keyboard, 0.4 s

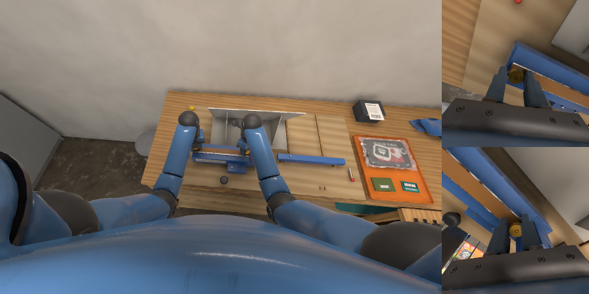R 117 803 403, 0 100 -1, 63 1 78, 23. L -121 803 416, 0 100 0, 99 0 17, 32. Base. Camera 1711, 0 89 46, 100 0 0

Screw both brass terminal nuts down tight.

R> d1 w1 e7 z15
